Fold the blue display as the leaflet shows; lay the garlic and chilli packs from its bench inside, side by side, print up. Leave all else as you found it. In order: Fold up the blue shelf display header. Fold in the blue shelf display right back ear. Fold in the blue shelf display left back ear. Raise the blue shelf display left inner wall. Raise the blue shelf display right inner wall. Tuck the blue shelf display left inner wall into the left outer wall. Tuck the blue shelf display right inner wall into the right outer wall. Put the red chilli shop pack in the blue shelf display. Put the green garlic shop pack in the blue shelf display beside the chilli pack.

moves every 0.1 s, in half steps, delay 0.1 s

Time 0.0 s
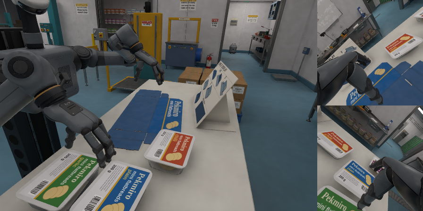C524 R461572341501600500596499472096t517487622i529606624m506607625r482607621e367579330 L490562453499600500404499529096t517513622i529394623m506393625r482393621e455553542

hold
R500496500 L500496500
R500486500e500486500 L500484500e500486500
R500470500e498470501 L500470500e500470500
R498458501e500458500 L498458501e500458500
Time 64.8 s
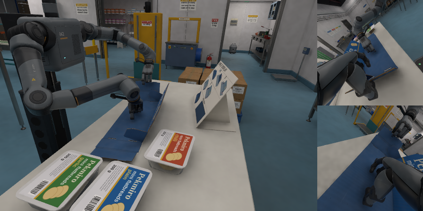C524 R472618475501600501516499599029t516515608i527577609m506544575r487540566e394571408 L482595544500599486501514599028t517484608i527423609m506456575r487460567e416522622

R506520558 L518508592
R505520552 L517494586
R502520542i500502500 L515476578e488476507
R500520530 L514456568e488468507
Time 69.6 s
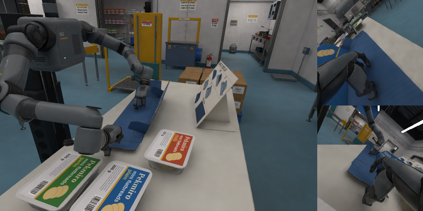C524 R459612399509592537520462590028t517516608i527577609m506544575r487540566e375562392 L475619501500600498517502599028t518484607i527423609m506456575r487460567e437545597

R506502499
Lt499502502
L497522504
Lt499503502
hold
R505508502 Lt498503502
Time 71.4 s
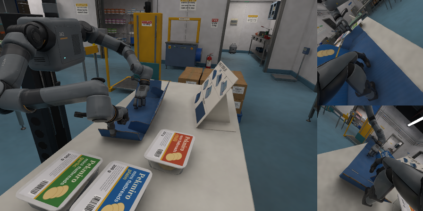C524 R463598416505597524523476594029t517515608i527577609m506544575r487540566e372560390 L474618500500600498517502599028t517485608i527424609m506456575r487460567e437545597

R517470573481508506500
R517482573487508505500 Li500497500
R515494574494506501500
R513502570
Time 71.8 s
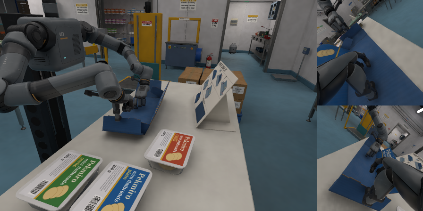C524 R466593431503599513528487595028t517516608i527577609m506544575r487540566e374559390 L474619501500600498517502599028t517484607i527422609m506456575r487460567e437545597

R513506561t501501499
R511506542 Li500499501
R506506519
Li500500501
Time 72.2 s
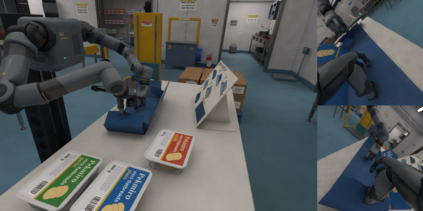C524 R467594440504599513528487595027t517517607i527577609m506544575r487540566e377561392 L474619501500600498517502599029t517484607i527422609m506456575r487460567e437545597

R503504501t501500500
hold
R502502487
R499500464t501499501 Li500500501
R494504439
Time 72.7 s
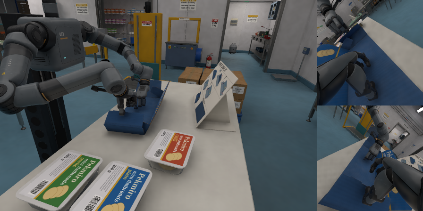C524 R467594439504599513528486595027t518517607i527577609m506544575r487540566e376561391 L474619500500600498517502599029t517484607i527422609m506456575r487460567e437545597

R490510419 Lt499503503i500501501
R491512407 L497512504
R491512407t499499500 L495496503498496501500
R492490418 L496468505
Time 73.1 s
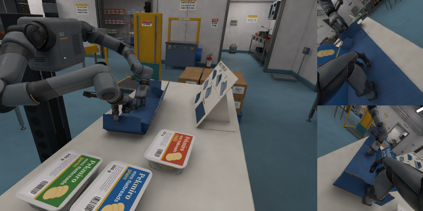C524 R464595421504599513528486595028t518516608i527577609m506544575r487540566e371558388 L474618500500600498516502599029t516485608i527423610m506456575r487460567e437545597

R491454437t499500500 L498436513498498501500i500500499
R492438461e501466481 L498424533500500500500t501499498
R496448484 L496440564t501498497
R500462500 L499456582503500501500e469450556
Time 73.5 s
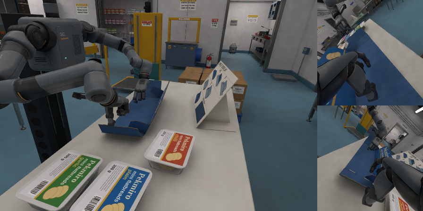C524 R463586408504599513528486595028t517515608i527577609m506544575r487540566e370552385 L473606505500600498515502599030t517486609i527423609m506456575r487460567e434537605

R501470506 L501464590e463450554
R503474505 L503470580503500501500e465456544
R500480504 L500476564
R499488503 L499484539
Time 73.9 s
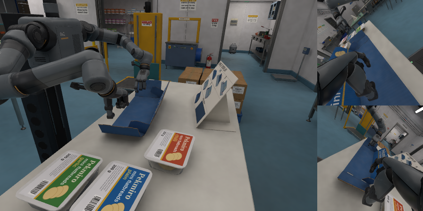C524 R463580410504599513528486595028t517515608i527577609m506544575r487540566e371550384 L474598523500600499514501599029t517485608i527423609m506456575r487460567e426527615

L498494517
hold
hold
hold
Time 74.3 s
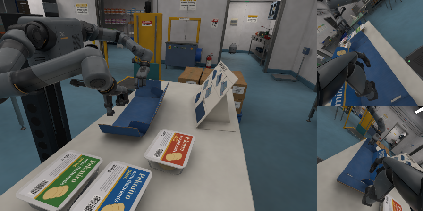C524 R463579410504599513528486595028t517515608i527577609m506544575r487540566e371550384 L473597527500600499514501599029t517485608i527423609m506456575r487460567e425526616

hold
hold
R496500502 L498498501
hold
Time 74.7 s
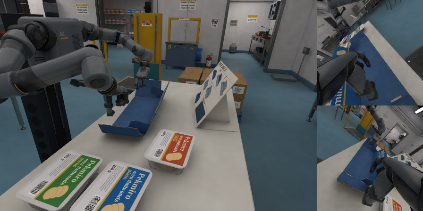C524 R463579410504599513528486595028t517515608i527577609m506544575r487540566e371550384 L473597527499600499515501599029t517485608i527423609m506456575r487460567e425526616

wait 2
Lt500500501i500499501
Lt500503506i500495508m500500508r500500503
Lt500511513i501484514m500492527r500501519
Lt500522514i502476513m500465545r499479546
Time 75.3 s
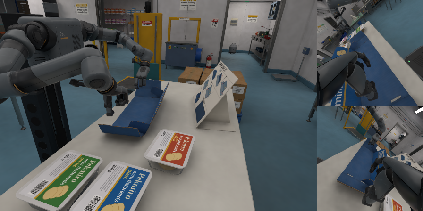C524 R463579410504599513528486595028t517515608i527577609m506544575r487540566e371550384 L473597527499600499514501599032t517486611i527419614m506457579r487460568e425526616

Lt500525508m500443540r496446551
Lm500445523r495441535
Li500495499m500472505r496456510
Lm500486499r498481499
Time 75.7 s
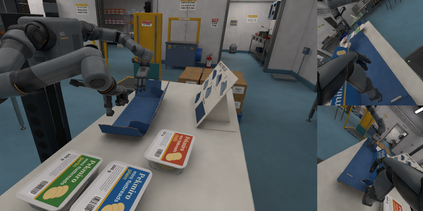C524 R463579410504599513528486595028t517515608i527577609m506544575r487540566e371550384 L473597527499600499515501599096t517512622i529397624m506401625r484410623e425526616

Lm500495499r499488498
hold
Rt500499502i500503504m500500503r500500501
Rt500493510i501511512m500501518r500499512
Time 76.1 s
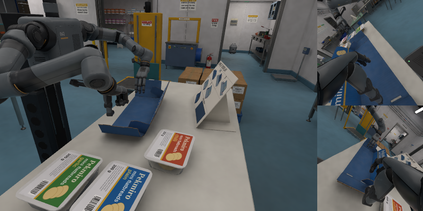C524 R463579410504599513528486595028t517515608i527577609m506544575r487540566e371550384 L473597527499600499515501599096t517513622i529394623m506394624r482394621e425526616

Rt500482515i502522515m500520540r500508536
Rt500475511i502523510m500550545r497542552
Rt500479504i501514503m500560531r496559543
Ri500505499m500546511r495554520
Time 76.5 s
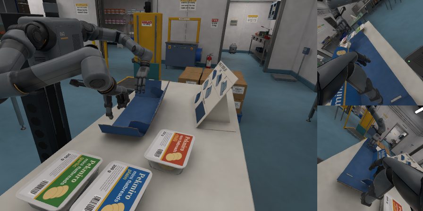C524 R463579410504599513528486595076t517495623i529602624m506573621r486559613e371550384 L473597527499600499514501599096t517513622i529394623m506393624r482393621e425526616

Rt500495499i500503499m500522500r498528502
Rr499515498
hold
Rm500501500
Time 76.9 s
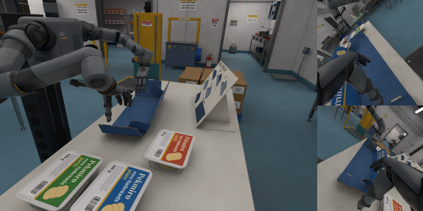C524 R463579410504599513528486595096t517487622i529606623m506606624r482603622e371550384 L473597527499600499514501599096t517513622i529394623m506393624r482393621e425526616

Rr500502499
hold
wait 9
R500488509496508502500t500507502i499495501m500498500r500498500 Lt500499500i500505501m500502500r500502500
R502476517494520506500t500513502i499488501m500492500r501492500 L501500502t500493502i499512501m500508500r501508500
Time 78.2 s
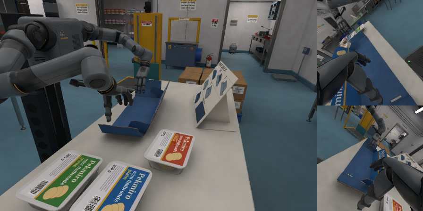C524 R463579410504599513528486595096t517487622i529606623m506607624r482607621e371550384 L473597527499600499514501599096t517513622i529394623m506393624r482393621e425526616

R503464523490532507500t500517501i499485501m500488500r501488500 L502502504502502499500t500488502i498516501m500513500r501512500
R505456529489540508500t500513500i499487500m500488500r501488500 L503502505t500484501i499513500m500513500r501512500
R506454533489544508500t500510500i499488500m500488500r501488500 L502502504500502500500t500487500i499512500m500512500r501512500
R512458535489544508500t500511500i499488500m500488500r501488500 L502502504500502500500t500490499i499512500m500512500r501512500
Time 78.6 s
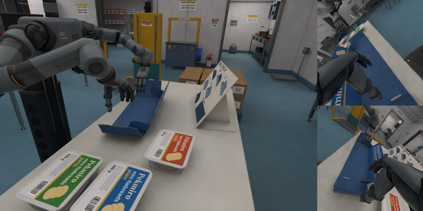C524 R463572415501600506549494587074t517503624i528591625m506596624r483595621e369546382 L474597527500600500515500599078t517502624i528410625m506405624r483405621e425526616

R526468543490544507500t500507500i499489500m500488500r501488500 L502506504t500489500i499512500m500512500r501512500
R539480552492544507500t500506500i500495500m500488500r501489500 L502506504t500486500i499512500m500512500r501512500
R557494563494544506500t500503500i500496500m500495500r500495500 L501508502t500488500i499511500m500512500r501512500
R569504569496546505500t500503500m500495500r500496500 L501510502t500490500i500505500m500512500r501512500
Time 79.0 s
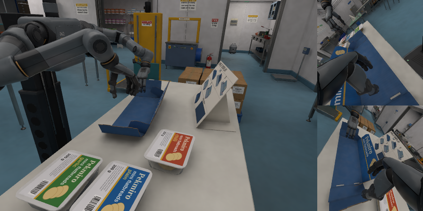C524 R468565423495600499574504567051t517512624i526578625m506582624r484581621e373541380 L474598528500600500516500599049t517488624i526424625m506420624r484419621e425527616

R577510574498546501500t500503500 L502510499t500491500i500504500m500505500r500505500
R579514578498546501500i500498500m500498500 L502508499t500498500i500502500m500505500r500505500
R579516578498546501500t500508499i500495499m500497499 L500508500t500497500
R580514577498546501500t500501500i500499500m500499500 L498510501i500502500m500501500
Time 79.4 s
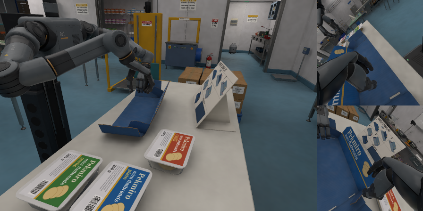C524 R484566439491600499592508538044t517516624i526576625m506577624r485578621e392543385 L474600528500600500516500599030t517477624i526431625m506429624r485429621e426528616

R580514577498546501500i500502500m500500501 L500510500t500491498i500505499m500502499
R579516578496546502500m500501501 L500510500t500499500i500501500m500501500
R578520576496544502500 L500520500t500494499i500503499m500502500
R572526570498540501500t500503500i500497500m500496499r500497500 L500532500t500503501i500497501m500500501
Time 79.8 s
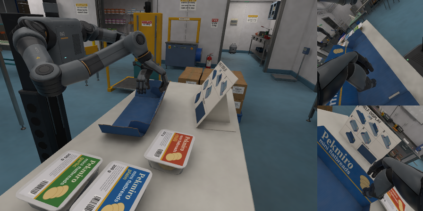C524 R503570457489599501599511500043t517517624i526577624m506577625r485577621e418546405 L474603528500600500516500599023t517472623i525434624m506432624r486432621e426529615

R546544543498526501500t500509500i499491500m500491499r501492500 L500550500
R518560516t500503500i500499500m500499500r501494500 L500564500
R500564500t501514497i500494499m500496499r501494500 L497550499
R495556498t500502500i500497500m500497500 L496528497
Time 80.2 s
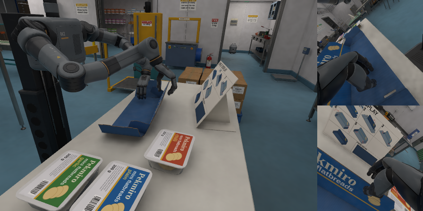C524 R511580465488599502598512484033t517523624i526572625m506572624r485571621e422549413 L474614528499600500516500599026t517474624i525432625m506432625r486432621e426535613

R496534500t500503500r500495500
Rt499499502i500497501m500496501r500495500 L499516503t500499500
Rt500502500i500496500m500496500r500495500 Li500498500
Rt500504500i500495500m500495500r500495500
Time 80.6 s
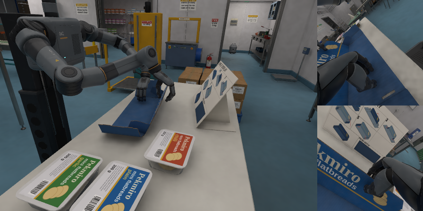C524 R510585465489599502598512484024t517527624i525568625m506567625r486566621e421551413 L474614528500600500516500599026t517476624i525433625m506432625r486432621e426535613

R504502498t500505500i499494500m500495500r500495500 Lt500498500i500498500
Rm500495500r500495500 Lm500499500
Rt500504500i500495500m500495500r500495500 Li500498501
Rt500505500i499494500m500495500r500495500 Li500497501
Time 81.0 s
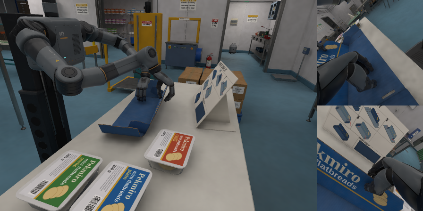C524 R510585465489599502598512484013t517531624i525561625m506561625r486560621e421551413 L474614528500600500516499599026t517475624i525433624m506432625r486432621e426535613

Rt500505500i499494500m500495500r500495500
Rt500505500i499494500m500495500r500495500
Rt500505500i499494500m500495500r500495500
Rt500502499i500496499m500497500r500499500 Lt499498500m500501500
